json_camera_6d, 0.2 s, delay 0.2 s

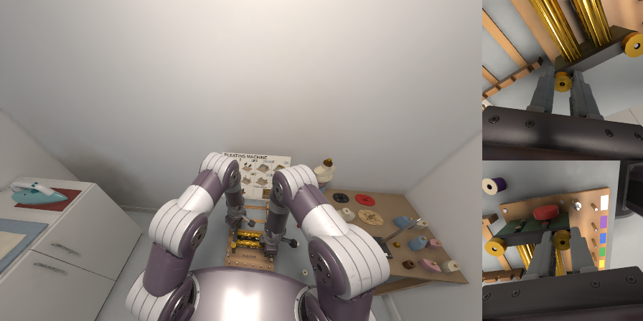R 123 407 744, 0 71 70, -7 70 -71, 24. L -24 333 823, 0 72 69, -72 47 -50, 25. Base. Camera 920, 0 -72 -69
{"right": {"position": [0.123, 0.407, 0.744], "rotation": [0.998, 0.050, -0.044, -0.067, 0.699, -0.712], "gripper": 0.024}, "left": {"position": [-0.024, 0.333, 0.823], "rotation": [0.690, 0.500, -0.524, -0.724, 0.474, -0.500], "gripper": 0.025}, "base": [0.000, 0.000, 0.000]}

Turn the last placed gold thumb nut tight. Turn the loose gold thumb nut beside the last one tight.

{"right": {"position": [0.123, 0.408, 0.744], "rotation": [0.494, 0.605, -0.624, -0.869, 0.340, -0.359], "gripper": 0.018}, "left": {"position": [-0.024, 0.332, 0.825], "rotation": [-0.231, 0.668, -0.707, -0.973, -0.163, 0.164], "gripper": 0.018}, "base": [0.000, 0.000, 0.000]}
